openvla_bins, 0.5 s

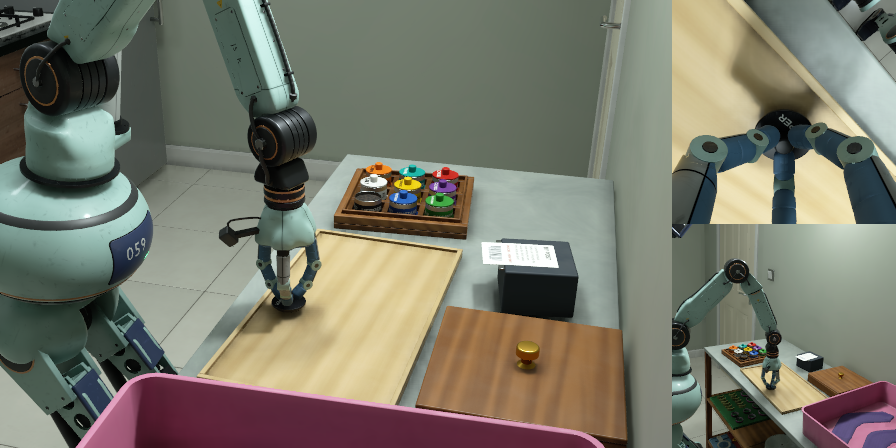R -73 105 1294, 1 91 42, 6 -42 91, 10, tips 0 -13 146, 11 6 146, -12 7 146. Base. Camera 1484, 0 -91 -42

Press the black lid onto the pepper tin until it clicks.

148 73 159 128 124 125 0 128 128 128 128 128 128 128 128 128 128 128 128
